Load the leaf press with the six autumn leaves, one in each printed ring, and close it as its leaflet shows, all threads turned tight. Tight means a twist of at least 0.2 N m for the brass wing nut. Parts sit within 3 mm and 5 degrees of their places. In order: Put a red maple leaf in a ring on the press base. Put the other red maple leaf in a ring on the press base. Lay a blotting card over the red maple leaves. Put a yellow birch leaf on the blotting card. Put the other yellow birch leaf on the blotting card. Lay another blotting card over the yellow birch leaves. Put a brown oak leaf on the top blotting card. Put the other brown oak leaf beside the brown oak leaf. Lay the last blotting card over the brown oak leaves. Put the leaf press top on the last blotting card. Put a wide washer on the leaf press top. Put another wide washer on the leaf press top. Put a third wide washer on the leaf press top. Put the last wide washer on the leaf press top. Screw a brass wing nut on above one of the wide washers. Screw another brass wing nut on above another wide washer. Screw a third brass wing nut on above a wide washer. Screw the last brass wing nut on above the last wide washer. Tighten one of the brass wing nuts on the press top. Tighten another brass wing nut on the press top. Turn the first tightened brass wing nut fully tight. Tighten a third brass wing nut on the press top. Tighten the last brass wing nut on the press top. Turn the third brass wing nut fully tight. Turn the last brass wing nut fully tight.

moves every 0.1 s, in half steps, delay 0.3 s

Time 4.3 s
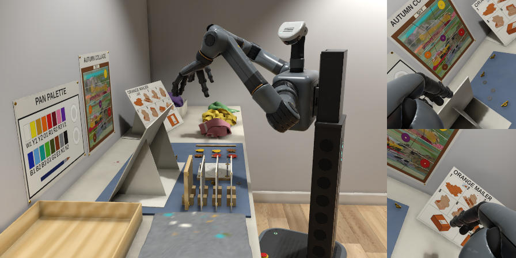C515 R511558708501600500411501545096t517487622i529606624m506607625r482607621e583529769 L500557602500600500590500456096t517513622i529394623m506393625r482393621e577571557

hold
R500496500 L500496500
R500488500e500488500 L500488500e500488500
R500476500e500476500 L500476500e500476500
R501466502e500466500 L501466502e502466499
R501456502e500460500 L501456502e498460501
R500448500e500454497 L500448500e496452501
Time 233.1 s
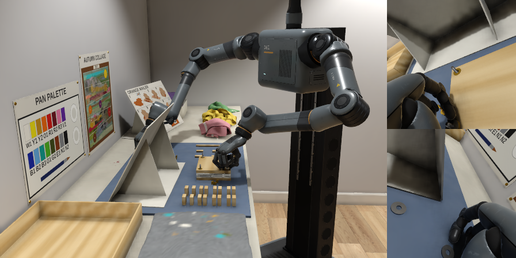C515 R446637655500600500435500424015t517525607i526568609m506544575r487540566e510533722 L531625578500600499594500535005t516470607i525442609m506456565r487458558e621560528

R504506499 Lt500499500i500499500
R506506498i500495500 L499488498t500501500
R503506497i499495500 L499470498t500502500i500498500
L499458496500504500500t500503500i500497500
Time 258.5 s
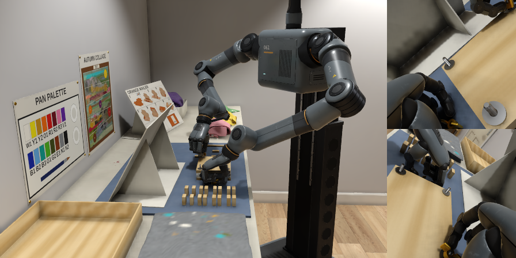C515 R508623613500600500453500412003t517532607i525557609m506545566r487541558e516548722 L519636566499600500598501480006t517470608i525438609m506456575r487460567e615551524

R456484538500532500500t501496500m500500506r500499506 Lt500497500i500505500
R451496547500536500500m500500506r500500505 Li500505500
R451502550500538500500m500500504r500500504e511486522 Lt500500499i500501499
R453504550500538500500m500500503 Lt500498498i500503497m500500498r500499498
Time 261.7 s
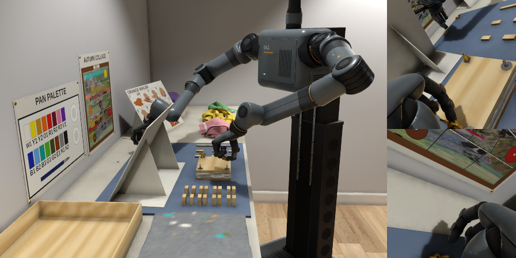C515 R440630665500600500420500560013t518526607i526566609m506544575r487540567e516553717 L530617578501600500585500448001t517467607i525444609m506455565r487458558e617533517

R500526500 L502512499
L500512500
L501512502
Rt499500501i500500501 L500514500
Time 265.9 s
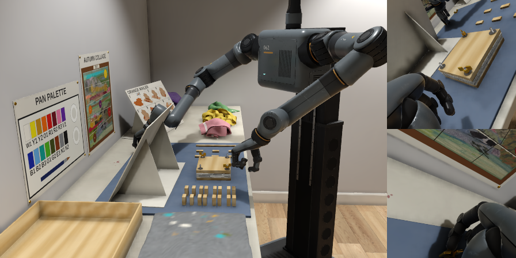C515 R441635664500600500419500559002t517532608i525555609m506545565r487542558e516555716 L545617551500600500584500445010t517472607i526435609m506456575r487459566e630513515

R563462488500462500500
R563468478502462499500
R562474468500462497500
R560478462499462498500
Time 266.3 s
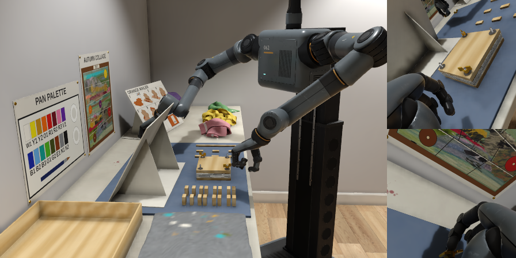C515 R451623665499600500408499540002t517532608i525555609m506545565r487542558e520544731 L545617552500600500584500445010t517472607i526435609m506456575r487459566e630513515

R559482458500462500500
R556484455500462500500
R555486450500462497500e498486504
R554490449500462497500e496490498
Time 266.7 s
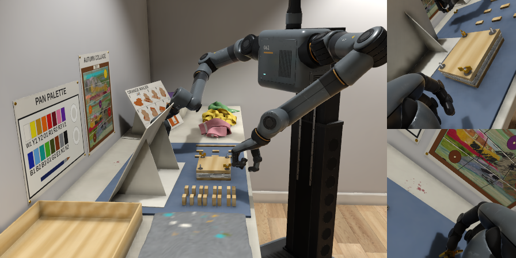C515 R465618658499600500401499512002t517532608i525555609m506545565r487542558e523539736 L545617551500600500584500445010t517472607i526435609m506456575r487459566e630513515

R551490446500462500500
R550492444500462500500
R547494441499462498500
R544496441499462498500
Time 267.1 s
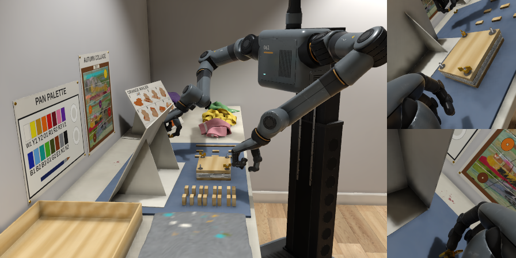C515 R477615648500600500401500484002t517532608i525555609m506545565r487542558e523537736 L545617551500600500584500445010t517472607i526435609m506456575r487459566e630513515

R545496438500462500500
R542498438500462500500e482512476
R538500436500462500500
R536500435499462498500
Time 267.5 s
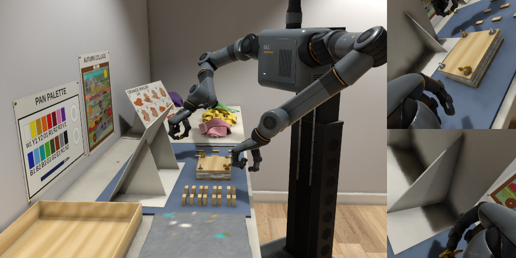C515 R487613635500600500410500456002t517532608i525555609m506545565r487542558e521541732 L545617551500600500584500445010t517472607i526435609m506456575r487459566e630513515

R536502435499462498500
R532502433500462500500
R531502432500462500500
R528504431500462500500e473506450
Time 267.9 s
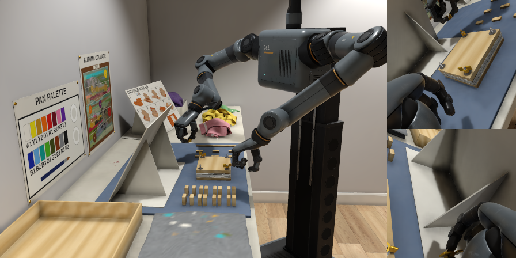C515 R495613621500600500426500433002t517532608i525555609m506545565r487542558e517544726 L545617551500600500584500445010t517472607i526435609m506456575r487459566e630513515

R527506430499462498500
R520506428499462498500
R517508428500462500500
R513508429500464500500
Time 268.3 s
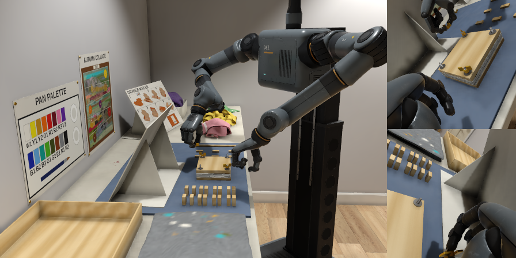C515 R501614608499600500445500416002t517532608i525555609m506545565r487542558e513546718 L545617551500600500584500445010t517472607i526435609m506456575r487459566e630513515

R510510428499464498500
R503508432499468498500
R498508442500476500500
R496506461500484500500
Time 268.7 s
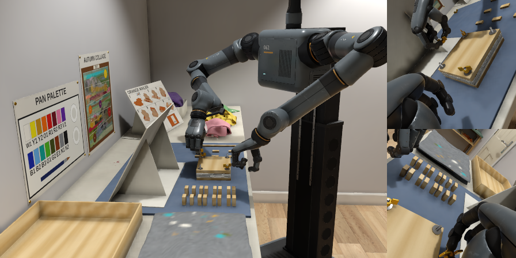C515 R505616593499600500471500404002t517532608i525555609m506545565r487542558e507547704 L545617551500600500584500445010t517472607i526435609m506456575r487459566e630513515

R499502483
hold
hold
hold
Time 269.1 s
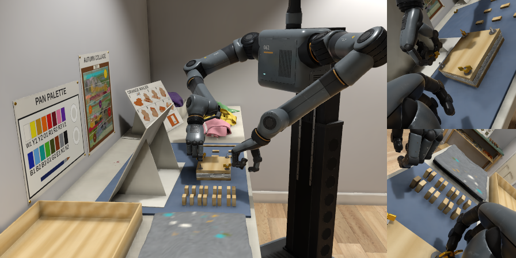C515 R506618580500600500490500401002t517532608i525555609m506545565r487542558e504545691 L545617551500600500584500445010t517472607i526435609m506456575r487459566e630513515

R502508499
R502514496
R502516496
R500514500e500502494
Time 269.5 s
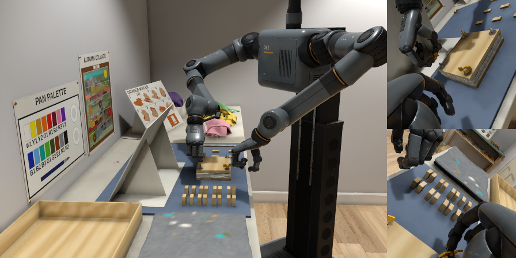C515 R506618580500600500490500400002t517532608i525555609m506545565r487542558e504545691 L545617552500600500584500445010t517472607i526435609m506456575r487459566e630513515

R500512503
R498510501
R500514500
R500516500
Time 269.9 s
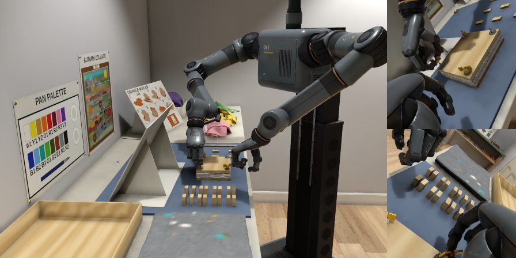C515 R506621579500600500490500400002t517532608i525555609m506545565r487542558e504546690 L545617551500600500584500445010t517472607i526435609m506456575r487459566e630513515

R500516500
R503514500
R500510500
hold
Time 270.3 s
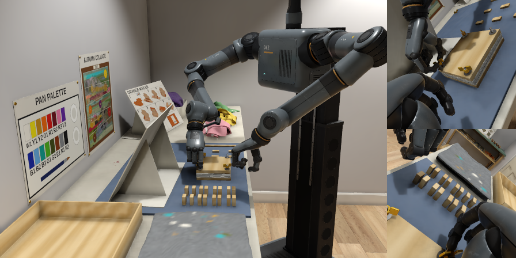C515 R506624579500600500490500400002t517532608i525555609m506545565r487542558e505548689 L545617551500600500584500445010t517472607i526435609m506456575r487459566e630513515

R500504500
hold
Rt501504499i500498499
Rt500501500i500499500
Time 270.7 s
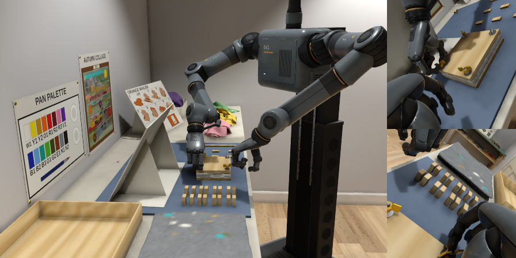C515 R506626579500600500490500400002t517532608i525554609m506545565r487542558e505549689 L545617552500600500584500445010t517472607i526435609m506456575r487459566e630513515

Rt500499500i500501500
Ri500501500
Rt500498500i500502500
Rt500497500i500503500
Rt501494500i501508500m500500502r500500501
Rt501494501i501510500m500499505r500499505
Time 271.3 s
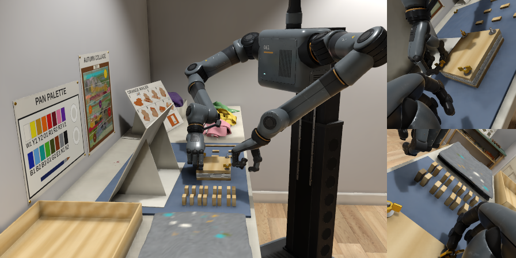C515 R506626579500600500490500400004t517530608i525556609m506545565r487542558e505549689 L545617551500600500584500445010t517472607i526435609m506456575r487459566e630513515

Rt501498500m500500506
Rt500501500m500500506r500499506
R500496500m500500505r500499505
R500478500
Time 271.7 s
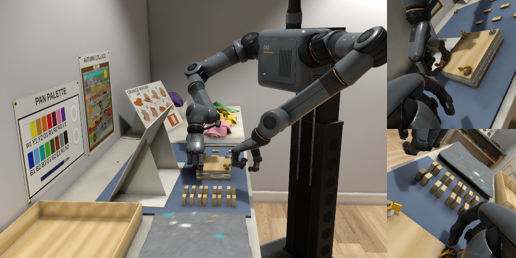C515 R506626579500600500490500400014t517524608i526564609m506544568r487541560e505549689 L545617551500600500584500445010t517472607i526435609m506456575r487459566e630513515

R501460504500502500500
R505452525500510500500
R509454550500518500500m500500501
R502466580500526500500
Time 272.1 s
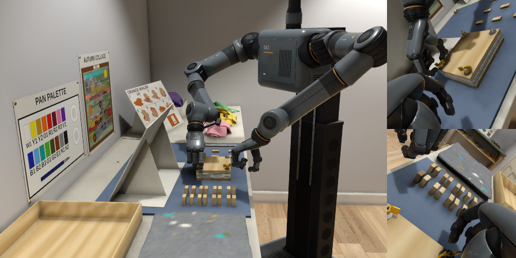C515 R506622580500600500490500401013t517526608i526567609m506544574r487540566e504547690 L545617551500600500584500445010t517472607i526435609m506456575r487459566e630513515

R489480598500534500500
R477492606500538500500e528486594
R468500604500538500500
R461508602502538499500
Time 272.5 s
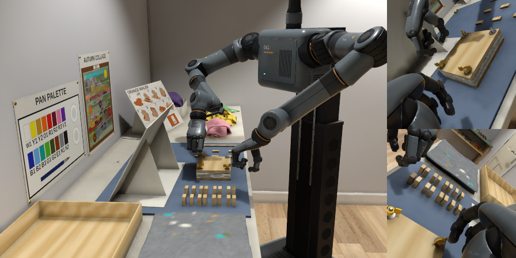C515 R506614595500600500471500404013t517526608i526567609m506544575r487540566e507545707 L545617551500600500584500445010t517472607i526435609m506456575r487459566e630513515

R457512600502536499500
R453514598500536500500
R448516597500538500500
R446516594500538500500e531474545
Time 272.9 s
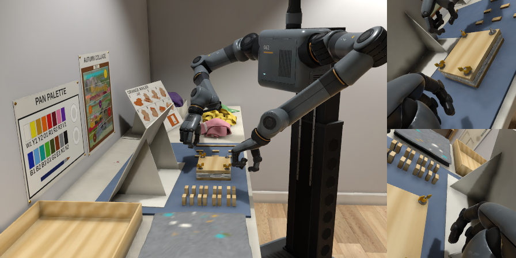C515 R499615614500600500448500414013t517526608i526567609m506544575r487540566e513542721 L545617551500600500584500445010t517472607i526435609m506456575r487459566e630513515

R445518592501536502500e524468537
R443518591501536502500e524476532
R443520591500538500500e523480527
R440520590500538500500
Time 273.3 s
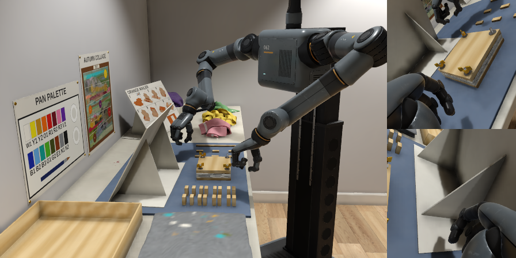C515 R486618637500600499425499434013t517526608i526567609m506544575r487540566e522535736 L545617552500600500584500445010t517472607i526435609m506456575r487459566e630513515

R439518589500538500500
R439518589500536500500
R438520587500536500500
R436520586501538502500
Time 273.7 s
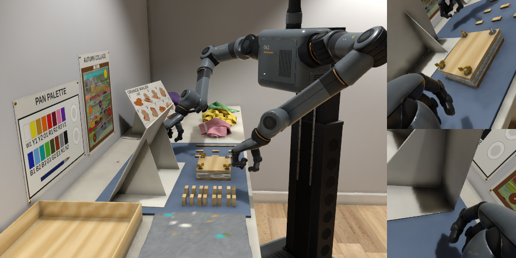C515 R473623656500600499409500458013t517526608i526567609m506544575r487540566e526531741 L545617551500600500584500445010t517472607i526435609m506456575r487459566e630513515

R436518586501538502500
R436516586500536500500e500500500
R434514586500536500500e492502494
R433512581501536502500
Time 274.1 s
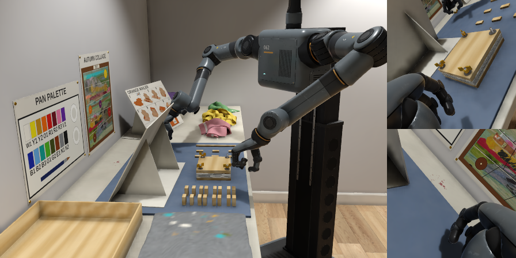C515 R461626673500600499402500481013t517526608i526567609m506544575r487540566e528531742 L545617551500600500584500445010t517472607i526435609m506456575r487459566e630513515

R436510576501536502500
R450506561501528502500
R464502544500520500500
R480500523
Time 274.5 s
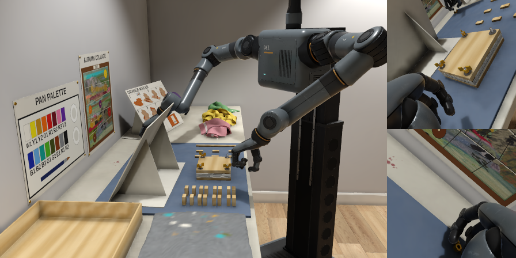C515 R445630693500600499401500511013t517526608i526567609m506544575r487540566e527532741 L545617551500600500584500445010t517472607i526435609m506456575r487459566e630513515

R492500506501504502500
hold
hold
R500516487
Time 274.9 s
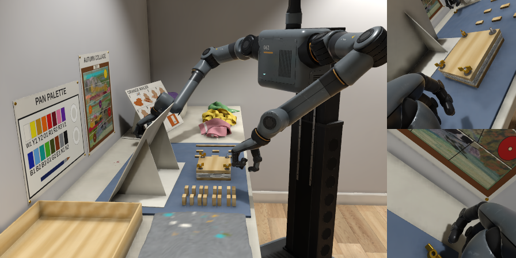C515 R439630699500600499402500520013t517526608i526567609m506544575r487540566e526534740 L545617551500600500584500445010t517472607i526435609m506456575r487459566e630513515

R499534477502498499500
R497538481
R498530494
R500518500
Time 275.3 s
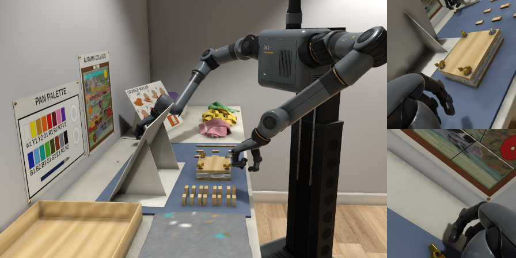C515 R439634696500600500402500520013t517526608i526567609m506544575r487540566e525538738 L545617552500600500584500445010t517472607i526435609m506456575r487459566e630513515

hold
hold
hold
Rt500502500i500498500
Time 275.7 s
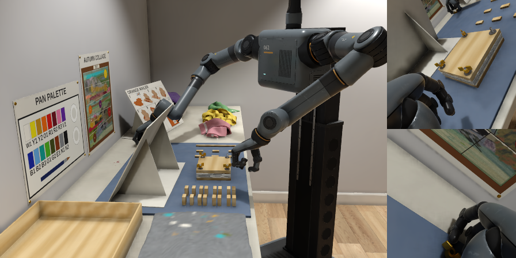C515 R439638695500600500402500520013t517526607i526567609m506544575r487540566e525541737 L545617551500600500584500445010t517472607i526435609m506456575r487459566e630513515

Rt500504500i500495500
hold
Ri500496500
Ri500496500
Rt500502500i500496500
Rt500502500i500496500
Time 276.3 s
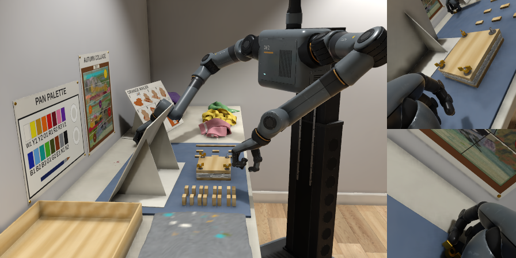C515 R439638695500600500402500520008t517529607i525563609m506544575r487540566e525541737 L545617551500600500584500445010t517472607i526435609m506456575r487459566e630513515

Rt500503500i500496500
Ri500496500
Rt500503500i500496500
Rt500504500i500495500
